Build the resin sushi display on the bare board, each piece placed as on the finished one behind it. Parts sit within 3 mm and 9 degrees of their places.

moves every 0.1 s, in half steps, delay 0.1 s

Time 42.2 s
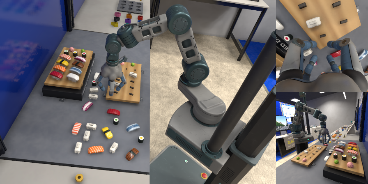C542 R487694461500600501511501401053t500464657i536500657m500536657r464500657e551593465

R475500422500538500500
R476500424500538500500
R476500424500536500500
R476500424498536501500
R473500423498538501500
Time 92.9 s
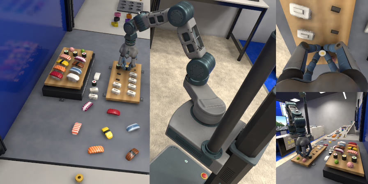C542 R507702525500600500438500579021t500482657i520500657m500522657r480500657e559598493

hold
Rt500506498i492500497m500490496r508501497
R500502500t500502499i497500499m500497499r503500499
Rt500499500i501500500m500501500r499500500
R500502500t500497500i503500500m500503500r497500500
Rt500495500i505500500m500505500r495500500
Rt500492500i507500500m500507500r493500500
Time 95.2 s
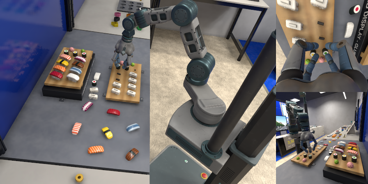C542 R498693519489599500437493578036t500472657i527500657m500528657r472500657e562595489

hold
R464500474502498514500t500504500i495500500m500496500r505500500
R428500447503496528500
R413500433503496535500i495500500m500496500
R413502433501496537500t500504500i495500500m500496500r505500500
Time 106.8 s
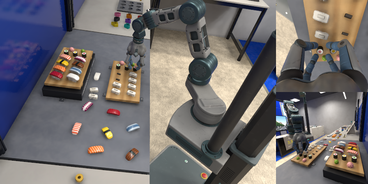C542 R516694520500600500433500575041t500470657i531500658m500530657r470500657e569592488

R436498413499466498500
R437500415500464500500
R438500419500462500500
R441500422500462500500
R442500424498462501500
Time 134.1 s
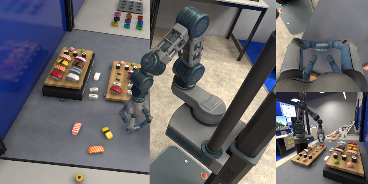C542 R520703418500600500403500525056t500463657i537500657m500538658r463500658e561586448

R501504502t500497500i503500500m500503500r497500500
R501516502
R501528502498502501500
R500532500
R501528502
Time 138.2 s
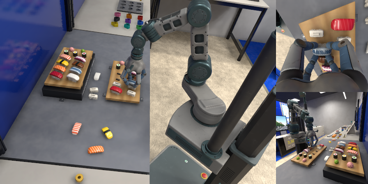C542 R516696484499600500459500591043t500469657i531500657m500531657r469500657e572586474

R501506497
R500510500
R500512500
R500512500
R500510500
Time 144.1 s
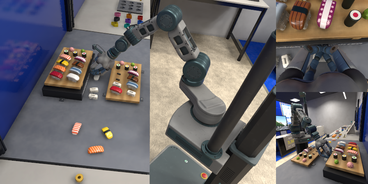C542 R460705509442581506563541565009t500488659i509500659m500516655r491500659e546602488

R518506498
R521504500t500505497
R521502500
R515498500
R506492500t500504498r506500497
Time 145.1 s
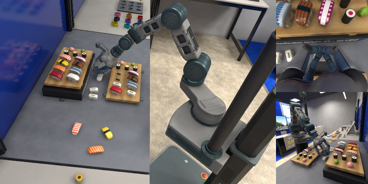C542 R465702509442581505563541565010t500488658i509500658m500517655r491500658e551599487

hold
R500480500499500496500t500493499i510500499m500500501r490500499
R502462499499500490500t500479499i521500499m500513500r478500499
R506464500498502480500t500471500i530500499m500523500r469500500
R510478499497502470500t500476500r476500500
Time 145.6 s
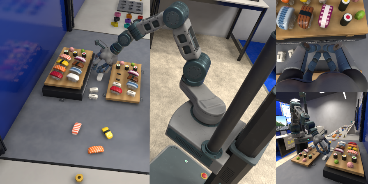C542 R465697509446584505566538565026t500476658i522500658m500521658r478500657e552597486

R510496497497502463500t500488500
R510510497497502463500i505500500r495500500
R508518499497502463500r499500500
R504522501497502463500t500501500
R502524499499502465500
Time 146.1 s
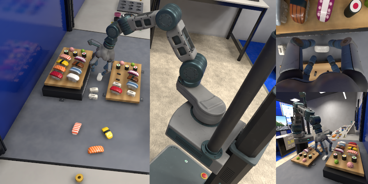C542 R469698509476597502576517563062t500458658i540500658m500539657r459500658e544599483

R499526498498502467500r501500500
R499516498500500479500t500501500
Ri499500500
Rt500501500r501500500
R500500500
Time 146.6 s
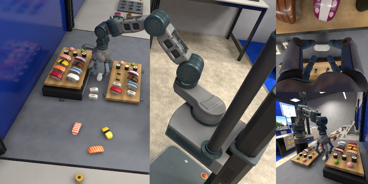C542 R469702508495600502578503562060t500460658i540500658m500539657r460500658e533607482

R500504500
R502518499500502500500
R502530499
R500534500
R500528500
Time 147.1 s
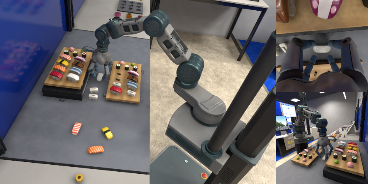C542 R469707508495600502579503562060t500460658i539500658m500539657r461500658e532608482

R502516499
hold
R500500500
hold
Rt500506500i495500500m500495500r505500500
R500502500
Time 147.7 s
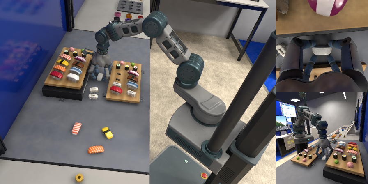C542 R469710508495600502579503562060t500460658i539500658m500539657r461500658e531610483

Rt500506500i495500500m500495500r505500500
R500502500t500506500i495500500m500495500r505500500
Rt500506500i495500500m500495500r505500500
Rt500506500i495500500m500495500r505500500
Rt500502499i499500499m500499499r501500499
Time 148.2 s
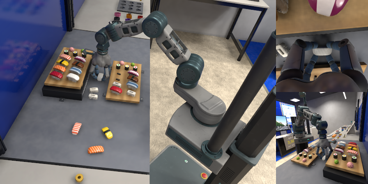C542 R469710508495600502579503562044t500470658i532500658m500533658r467500658e531610483

Rt500504498i494500498m500494498r506500498
R500500500t500507497i489500496m500489496r510500496
R500482500t500509496i487500495m500486495r513500495
R504462499500494500500
R515446489500482500500t500508497r512500496
R530442476500470500500
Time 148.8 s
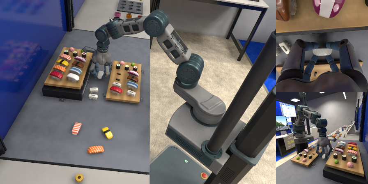C542 R470705508495600502577503564042t500471657i531500657m500532657r469500657e532608482

R538448469499464498500
R543462465499462498500
R545474463499462498500
R545480464499462498500
R543486465499462498500e542480493
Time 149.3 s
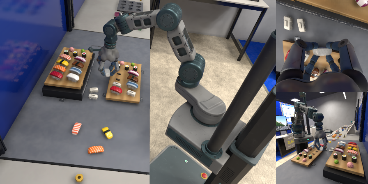C542 R481694499495600500551502586042t500471657i531500657m500532657r468500657e544597478

R542490466499462498500
R543494465499462498500
R541496464497462499500
R542498466497464499500
R544500467500464500500
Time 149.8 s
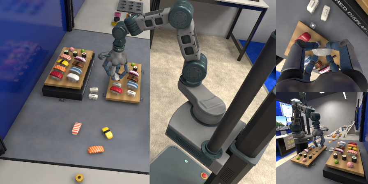C542 R492692489496600498517502598042t500471657i531500657m500532657r468500657e555592475

R545500464500462500500
R545500463499462498500
R547500462497462499500
R549500461498462501500
R552502458500464500500
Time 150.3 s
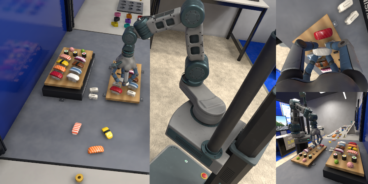C542 R505692479496600497482503598042t500471657i531500657m500532657r468500657e566587472

R554508458500466500500
R542518466499472498500
R528524476497482499500
R513518487
R505506496500498500500
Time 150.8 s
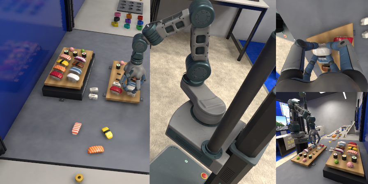C542 R515696470497600495458503591042t500471657i531500657m500532657r468500657e573585470

hold
Rt500507498i489501496m499487495r512501496
hold
R500502500500504500500
R500506500500506500500
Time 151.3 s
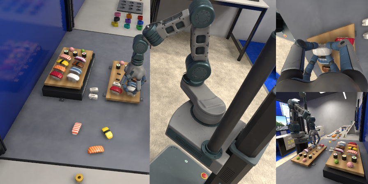C542 R516696470497600496458503591042t500471657i531500657m500532657r469500657e574585470

R500510500i489501496m499487495r512501496
R502512499i489501496m499487495r512501496
R502512499i489501496m499487495r512501496
R500510500i489501496m499487495r512501496
Ri489501496m499487495r512501496
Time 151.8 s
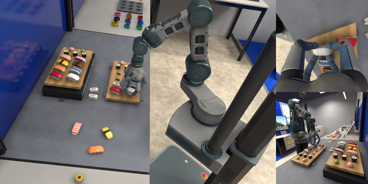C542 R516699470497600496460503592042t500471657i531500657m500531657r469500657e572586470

R500502500i489501496m499487495r512501496
Ri489501496m499487495r512501496
Ri489501496m499488495r512501496
Rt500505498i492501497m499491497r509501497
Rt500502499i497500499m500497499r503500499
R500500500t500499500i501500500m500501500r499500500
Rt500497500i503500500m500503500r497500500
Rt500495500i505500500m500505500r495500500
Rt500492500i506500500m500506500r494500500
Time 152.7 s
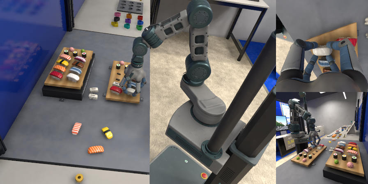C542 R516699470497600496460503592046t500469657i533500657m500534657r467500657e572586470

Rt500494500
Rt500497500i502500500m500503500r499500500
R498496501
R496476501m500502501r501500500
R490458501499496504500
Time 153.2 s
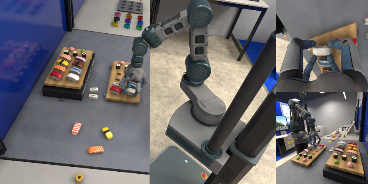C542 R516698470497600496460503592057t500462657i538500657m500538657r462500657e572586470

R461458504497488511500m500500501
R433468509499484517500m500499500
R447484504500488513500
hold
Rm500499500
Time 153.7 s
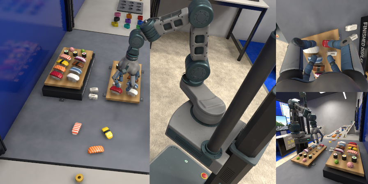C542 R505690471488599494452499588057t500462657i538500657m500538658r463500657e573585470

R501500502
R494500502499498503500t500505500i496500500m500495500r504500500
R466500505499488511500m500495500
R433498507500480521500t500505500i496500500m500495500r504500500
R420500507502476527500t500505500i496500500m500495500r504500500
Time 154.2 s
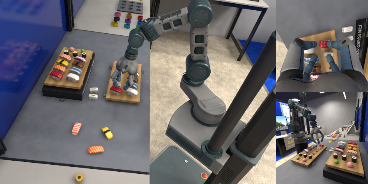C542 R500690472483598493447497585049t500466657i535500657m500534658r466500657e572586471

R421500509503474528500t500505500i496500500m500495500r504500500
R423500508503476530500t500505500i496500500m500495500r504500500
R423502508503476530500t500505500i496500500m500495500r504500500
R423506508505476530500t500505500i496500500m500495500r504500500
R421512509507476529500t500505500i496500500m500495500r504500500
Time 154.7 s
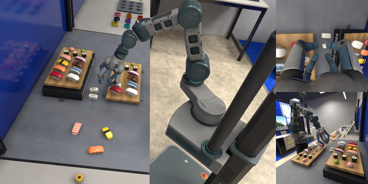C542 R478690474460591489432479570035t500473657i530500657m500527658r471500657e563589473

R423522508507478527500t500505500i496500500m500495500r504500500
R428530506508482525500t500505500i496500500m500495500r504500500e455536517
R449536506506488519500t500505500i496500500m500495500r504500500
R472536503504492513500t500505500i496500500m500495500r504500500
R488524502502496508500t500505500i496500500m500495500r504500500
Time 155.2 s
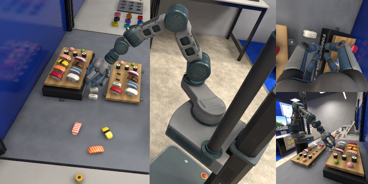C542 R460697475445582487428461557020t500481657i524500657m500520658r476500657e552597477

R496508501t500505500i496500500m500495500r504500500
Rt500505500i501500500m500495500r499500500
Rt500505500m500495500
Rt500505500i502500500m500495500
Rt500505500m500494500
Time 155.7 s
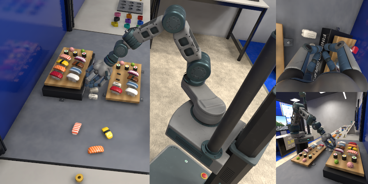C542 R459699476443581487428458556006t500488658i523500657m500514658r478500657e550598478

Rt500505500m500494500
Rm500494500
Rt500503499i496500499m500496498r504500499
Rt500504497i494500498m500494496r506500498
Rt500502499i496500500m500497499r504500500
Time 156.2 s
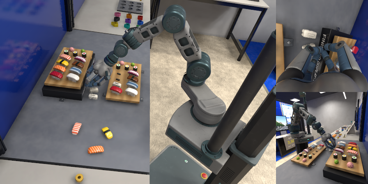C542 R459699476443581487428458556000t500493658i522500657m500509658r479500657e550598478

Ri497500501r503500501
R500504500i498500501r502500501
R502514499i497500501r503500501
R502520499499500503500i495500500r504500500
R502522499r505500500
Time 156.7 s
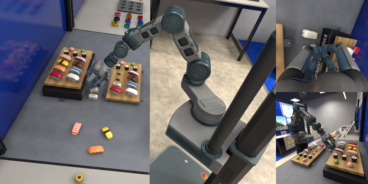C542 R459701475443581487428458556000t500492658i517500657m500509659r483500657e549599478

R500518500500500500500i495500500r505500500
R500512500i494500499r506500499
R503506503i494500499r507500499
R509504510i493500499r507500499
R516504516i492500499r507500499
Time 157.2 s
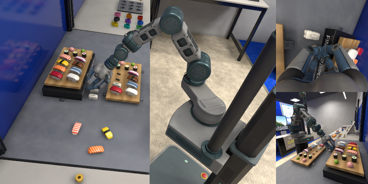C542 R460704476442580487429458556000t500492658i514500659m500509659r487500659e547601479

R519504521i492500498r507500499
R522504522t500506497i492500495m500491495r508500496
R519504521t500505497i492500495m500492496r507500496
R516502516
R509498510i491500496m500492496r507500496
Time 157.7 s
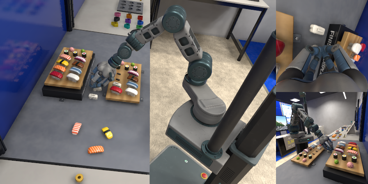C542 R464704481442580487429458556000t500492658i513500659m500509659r488500659e550600481

R503490503
R500478500i492500496
R499476498r507500496
R499486498
hold
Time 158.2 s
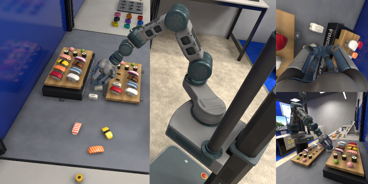C542 R465700481442581487429458556000t500492658i513500659m500509659r487500659e553598481

Rt500504498
hold
R500492500499500498500t500501498i494500496m500495496r505500497
R500474500501500496500t500490500i505500499m500506499r494500499
R503466501501500489500t500481500i517500499m500520499r482500499
R507470502503502478500t500471501i521500499m500525499r478500499
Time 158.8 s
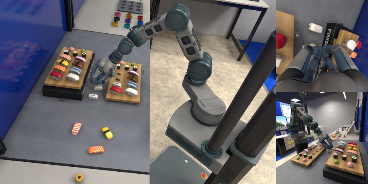C542 R465698481444582487428459556000t500491657i514500658m500509658r486500658e554597481

R509482503503502470500t500480500
R511496501504502467500r490500500
R511510503504502465500t500498499m500505500r497500500
R509516501504502465500i501500500
R504520501506502467500t500501500
